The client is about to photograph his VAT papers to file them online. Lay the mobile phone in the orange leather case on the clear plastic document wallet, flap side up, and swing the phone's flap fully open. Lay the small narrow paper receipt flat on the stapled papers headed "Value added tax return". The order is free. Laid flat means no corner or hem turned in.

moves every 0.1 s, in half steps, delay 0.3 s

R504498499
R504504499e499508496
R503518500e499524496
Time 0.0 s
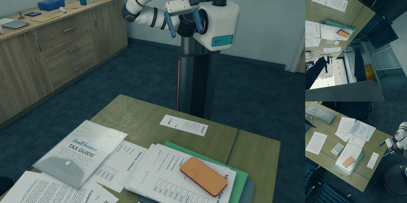C535 R542573472526574438594493532096e474566523

R503534500e500540494
R503546500e499554483
R503550497e498560473
R503546497e500554482
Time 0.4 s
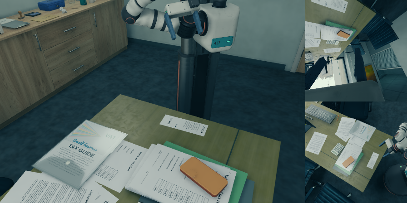C535 R542577472526574438594493532096e474571523

R503534500e500532513
R504518502e502510527
hold
hold
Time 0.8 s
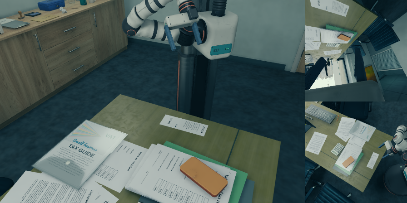C535 R542587472526574438594493532096e474581521

hold
hold
hold
R503496497499502498500
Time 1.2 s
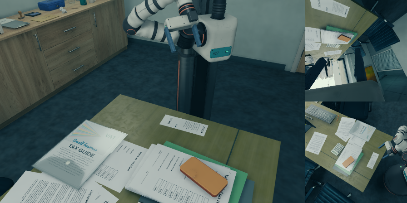C535 R542588472526574438594493532096e474581523

R503486485499506490500
R501470465498514476500
R499454440498524457500
R491442416500532442500
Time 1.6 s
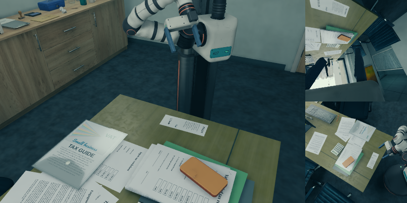C535 R542586471528573438595490530096e474582522

R480436393504542428500
R466440374511550414500
R450456356519556405500e522560418
R438484338528562400500
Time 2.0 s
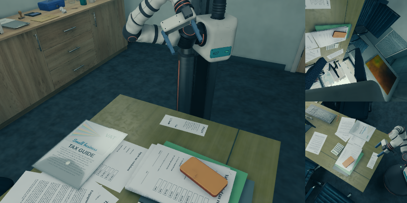C535 R539575453540559430586450507096e475587513

R431524330538564399500
R432570332546566400500
R442614342553566408500
R458650362558564417500
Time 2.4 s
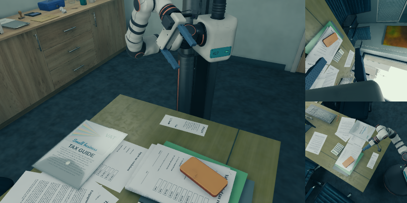C535 R526572418545544422523410463096e482602494

R480674388560560428500
R498682418556552442500
R513672447550544454500
R521650472544536468500
